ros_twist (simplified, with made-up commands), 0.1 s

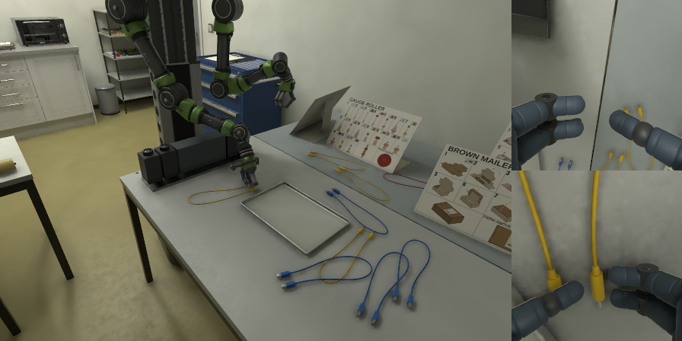R 531 100 729, 1 7 -100, -100 9 0, 21, tips 0 -20 129, 12 18 130, -12 18 130. L 288 439 962, 9 -13 -99, -18 97 -14, 21, tips 0 20 129, 12 -18 130, -12 -18 130. Base. Camera 1502 -461 1479, -73 45 -51, 50 86 3

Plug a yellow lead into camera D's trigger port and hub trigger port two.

right_twist: {linear: {x: 0.004, y: -0.001, z: -0.010}, angular: {x: 0.00, y: 0.00, z: 0.00}}
right_gripper: {position: 0.021}
right_thumb: {thumb_x: 0.000, thumb_y: 0.000, thumb_z: 0.000}
right_index: {index_x: 0.000, index_y: 0.000, index_z: 0.000}
right_middle: {middle_x: 0.000, middle_y: 0.000, middle_z: 0.000}
left_twist: {linear: {x: 0.000, y: 0.000, z: 0.000}, angular: {x: 0.00, y: 0.00, z: 0.00}}
left_gripper: {position: 0.021}
left_thumb: {thumb_x: 0.000, thumb_y: 0.000, thumb_z: 0.000}
left_index: {index_x: 0.000, index_y: 0.000, index_z: 0.000}
left_middle: {middle_x: 0.000, middle_y: 0.000, middle_z: 0.000}
cmd_vel: {linear: {x: 0.000, y: 0.000}, angular: {z: 0.00}}
